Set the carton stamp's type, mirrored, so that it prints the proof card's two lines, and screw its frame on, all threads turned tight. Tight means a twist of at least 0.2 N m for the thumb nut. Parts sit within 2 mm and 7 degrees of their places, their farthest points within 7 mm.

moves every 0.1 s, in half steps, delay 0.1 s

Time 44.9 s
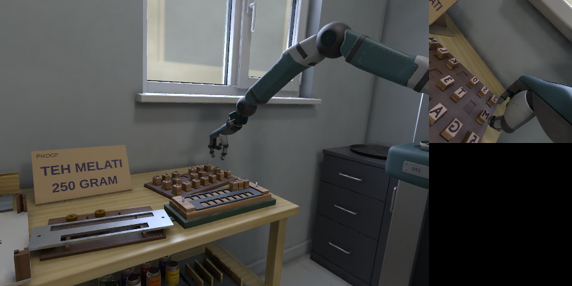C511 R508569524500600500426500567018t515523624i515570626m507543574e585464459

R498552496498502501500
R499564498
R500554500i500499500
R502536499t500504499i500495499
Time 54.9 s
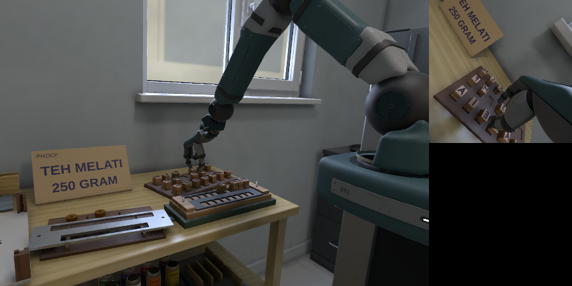C511 R488569482509599508426501567018t515524624i515571625m506543574e542447418

hold
R501528502502500499500
R504552503502498499500
R506562504
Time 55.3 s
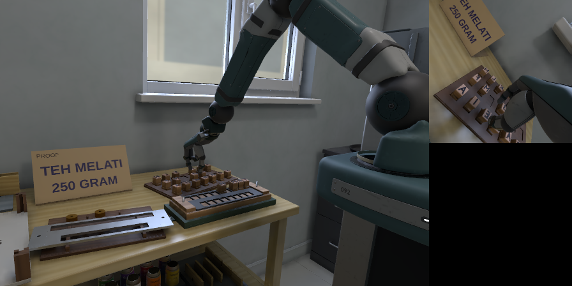C511 R488574482509599509426500567018t515524624i515571625m506543574e540450420

R505552504t501501500
R504536503500502500500t501505499i500496499m500500499
R503522501t500505500i500496500m500500501
R501510502i500491500m500500501
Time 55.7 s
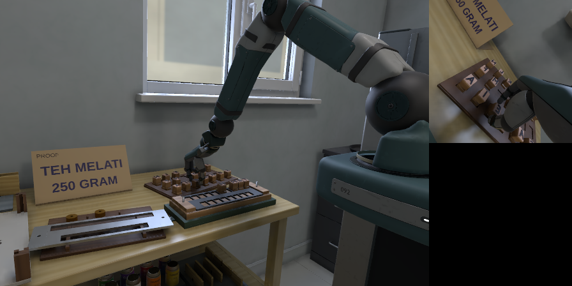C511 R489582483509599509426501567015t515526624i515569625m506543573e538455423

R500504500t500503500i500497500
R500502500t500504500i500496500
Rt500501500i500499500
Rt500504499i500495499m500500498
Rt501508498i501491498m500500497
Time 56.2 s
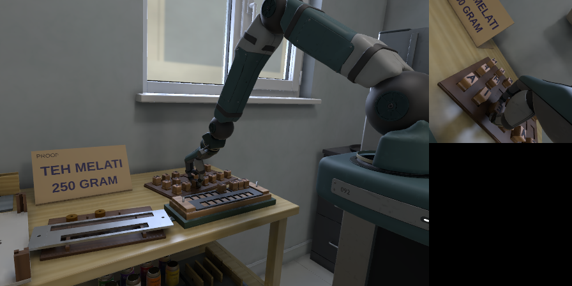C511 R489583483509599509426500567009t515530624i515564625m506543573e538456424

R500498500t500509497i501490497m500500497
R500492500t501510497i502490497m500500497
R500482500m500500497
R500454500m500500497
R505428497m500500497
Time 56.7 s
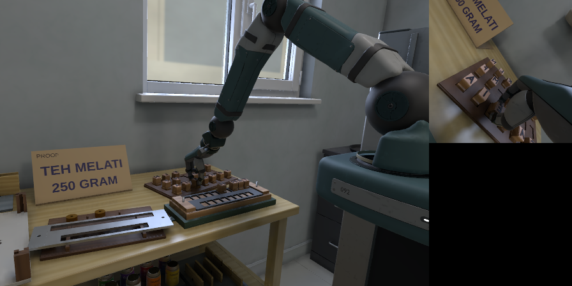C511 R489581483509599509426500567007t515530624i516562625m506543570e538455423

R532424488500504500500
R561436478498510501500m500500497
R587462469499514503500
R603486463499518503500m500500497
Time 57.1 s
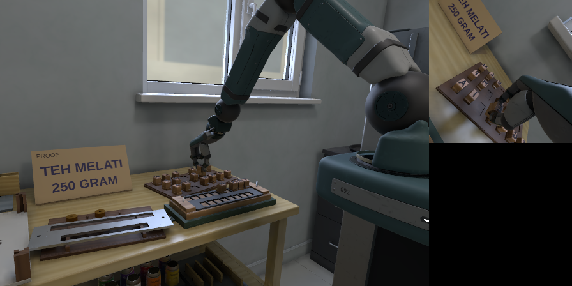C511 R495568481508599509428500570007t515530624i516563625m506543567e545444417

R609500462496520502500
R607500463496520502500
R598500468498518501500m500501498
R583500473498516501500
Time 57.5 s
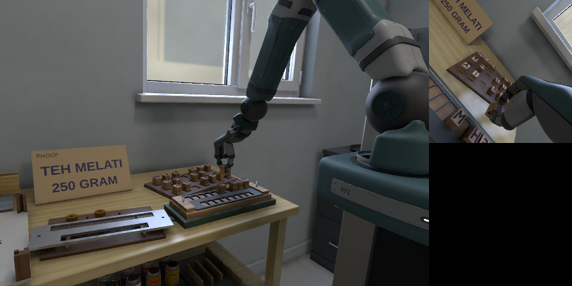C511 R516566473507600507438499578007t515530624i516563625m506543564e555436412

R551502485
hold
R505500502499500498500
R501500502
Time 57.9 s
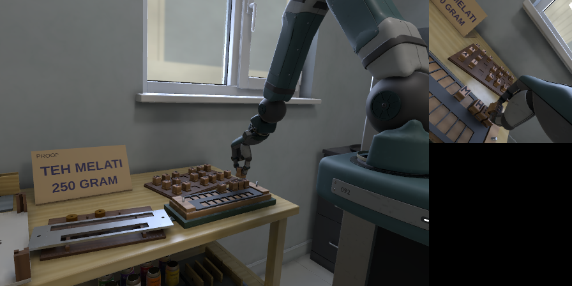C511 R527566469507600506444499583008t515530624i516563625m506544562e559433411

B501500500
B510500500
R500500500 B525500500
B541500500
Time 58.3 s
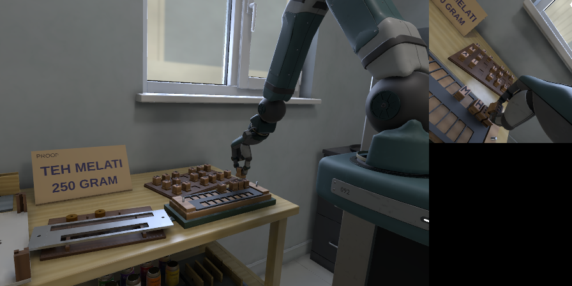C511 R526566469507600505444500583008t515530624i516563625m506544562e559433410

B549500501
B549500501
B540500500
B524500500
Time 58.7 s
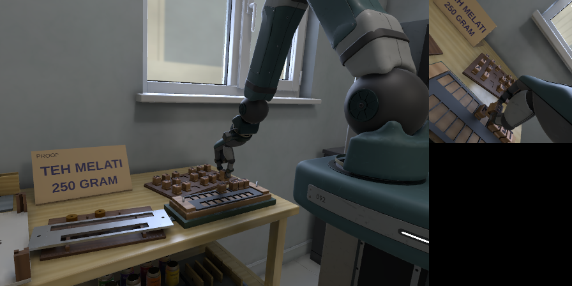C511 R511566458508600505444500583008t515530624i516563625m506544562e544433400

hold
hold
hold
hold
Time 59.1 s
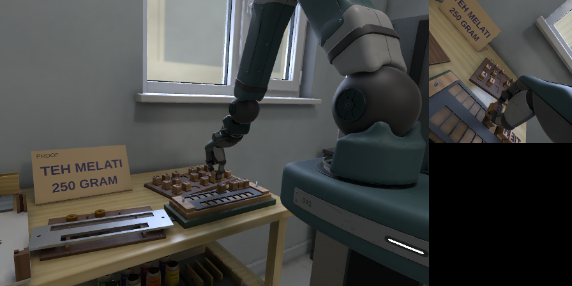C511 R506566455507600505444500583008t515530624i516563625m506544562e539433396

hold
hold
R503518501501502502500
R502534499
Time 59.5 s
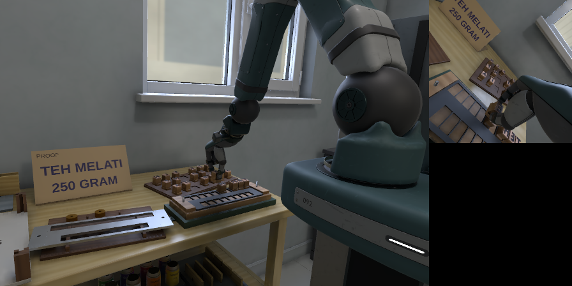C511 R506566455507600506444500583008t515530624i516563625m506544562e538434397

R501542502501502502500
R501536502
R500528500
R499518498
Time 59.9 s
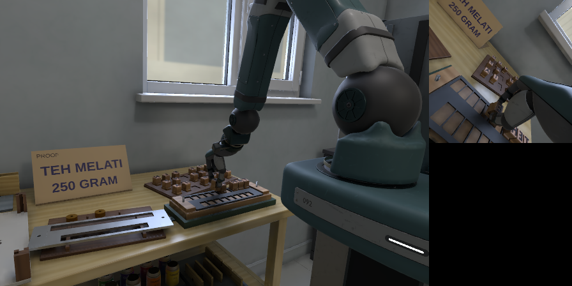C511 R506573455507600506445499583008t515530624i516563625m506544562e536438402

R500512500
R500508500
hold
Rt502509498m500501500
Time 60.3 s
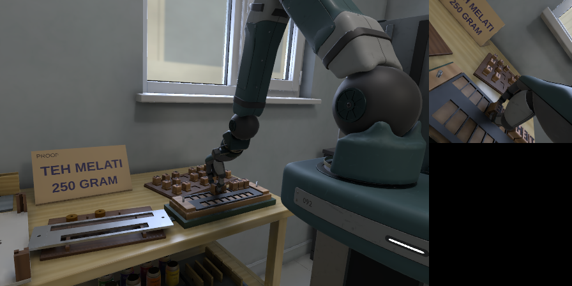C511 R506576455506600506445499583008t515530624i516563625m506544562e535440404

hold
hold
Rt501505499i500495499
Rt499500500i500501500m500499500
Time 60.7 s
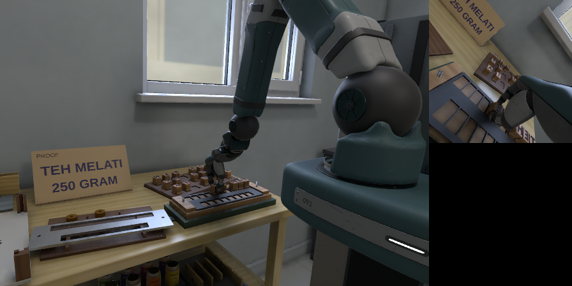C511 R506576455506600506445499583009t516530624i516562625m506545562e535440405

Rt499498500i500502500
Rt500496500i501504500
Rt500496500i500504500
Rm500500501
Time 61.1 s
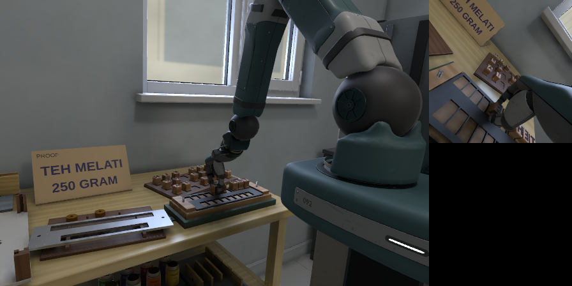C511 R506576455506600506445499583012t515528624i516565625m506544562e535440405

Rt500498500i499502500m500499506
Rt500498500i499502500
R497484499m500500506
R493454495500498500500m500500506
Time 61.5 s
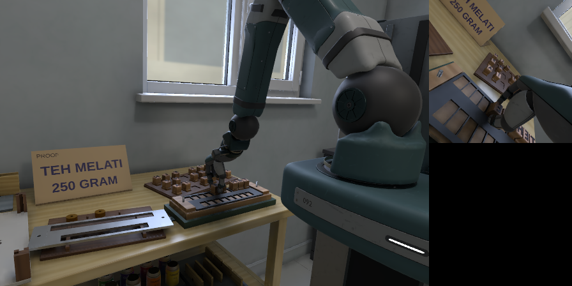C511 R506576455506600506445499583016t515525624i516569625m506543567e535440405

R471444483500492500500m500500502
R437462465500482500500m500500502
R411486476500476500500m500500502
R400498515501478497500
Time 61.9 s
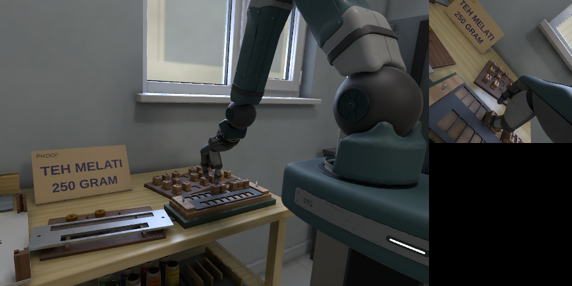C511 R500568452506600506440498580018t515524624i515570625m507543571e535435397

R405502555501484497500m500500502
R415504580503490496500
R426504592504494498500
R429502595504494498500
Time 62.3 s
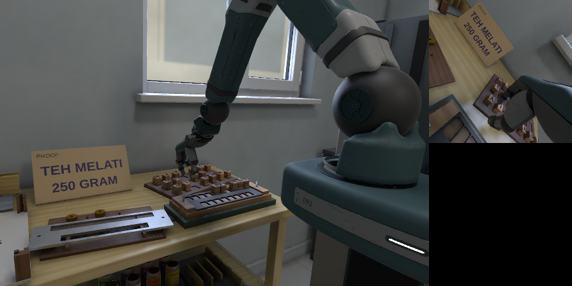C511 R480568463508599508430500572017t515524624i515570625m507543574e526443402

R432502595504494498500
R431504598503494496500
R437504593504494498500
R444502580504496498500
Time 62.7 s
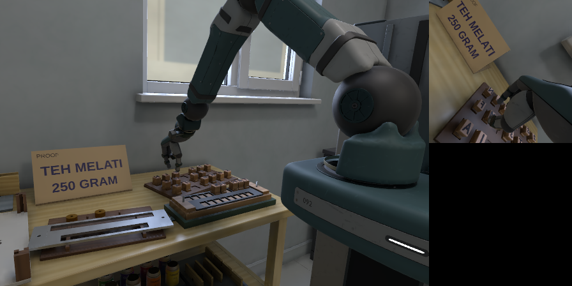C511 R468569480510599510428500569017t515524624i515570625m507543574e521452409

R461500556
R481500528
hold
hold
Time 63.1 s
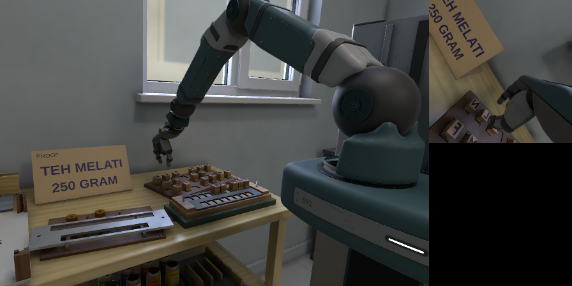C511 R460569492511599511426501568018t515524624i515570625m507543574e518461414

hold
R503528501502498499500
R505554504
R505564506
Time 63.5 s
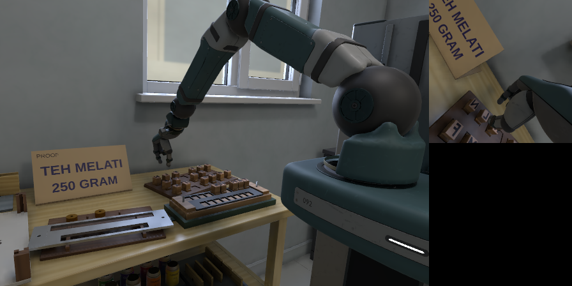C511 R460572492511599512426500567018t515524624i515570625m507543574e517464415

R505552506t500501500i500499500
R505534504t500505499i500495499m500500499
R504520503t500504500i500496500m500500501
R501510502500500500500t500504500i500496500
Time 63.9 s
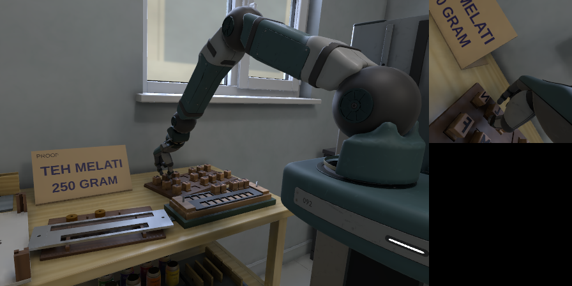C511 R461581494511599512426500567016t515525624i515569625m507543574e516469418

R501506502i500497501
R500502500t500503500i500496500
Rt500503500i500496500
Rt499500500i500498499
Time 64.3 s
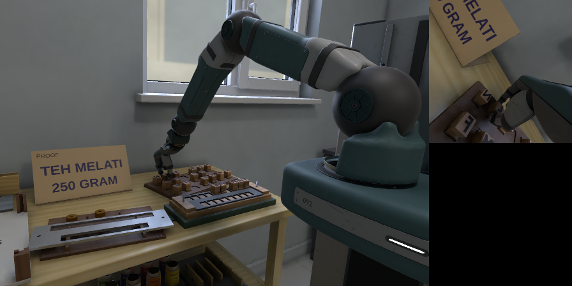C511 R461583494511599512426500567010t516529624i515564626m507543574e516470418

Rt500504499i501495498m500500499
R500498500t500508498i501491498m500500497
R500492500t501510497i501490497
R502482499i501491498m500500497
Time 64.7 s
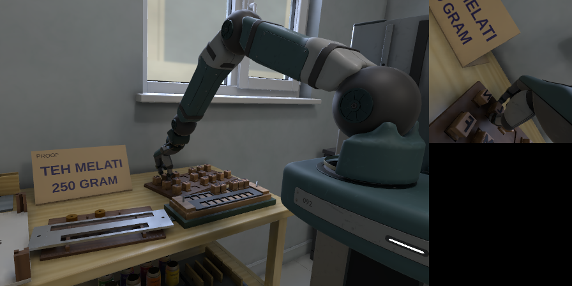C511 R461583494511599512426500567008t515529624i515562625m507543573e516469418

R502456499t501511497i501490497m500500497
R505430497m500500497
R523422484500502500500m500500497
R547432465498506501500
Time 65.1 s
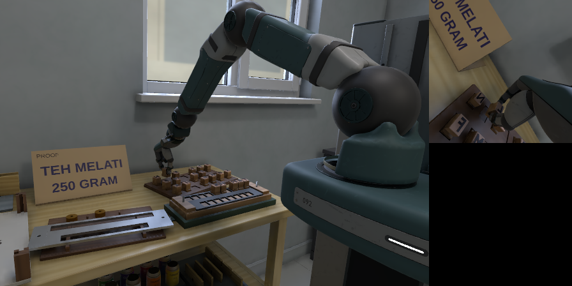C511 R461575494511599512426500567008t515530624i515562625m507543570e517464416

R568458449498508501500m500500497
R582484440499510503500
R588500435498510501500m500500497
R591502433496512502500
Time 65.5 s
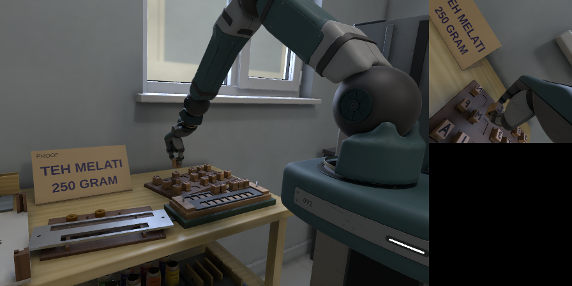C511 R476565482510599512430499572008t515530624i515562625m507544566e527447407

R592500435496512502500m500501498
R592500435496512502500
R591500436498514501500
R589500437498514501500m500501499
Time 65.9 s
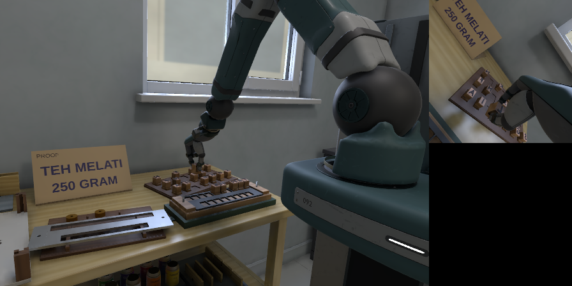C511 R492565470510599510436499577008t515530624i515562625m507544564e533440403

R581500443498512501500
R566502453498512501500
R538502474
R516500492
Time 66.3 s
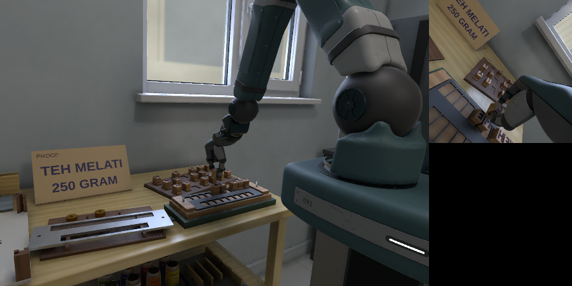C511 R507565458509599508443498582009t515530624i515562625m507545563e539434398

hold
hold
B501500500
B509500500
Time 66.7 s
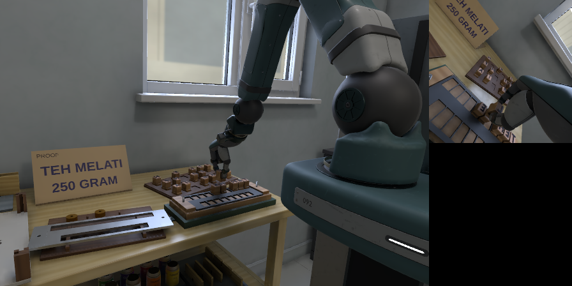C511 R509565457509599508444499583009t515530624i515562625m507545563e540433397

B521500500
R497500499499500498500 B529500500
R496500497 B525500500
hold
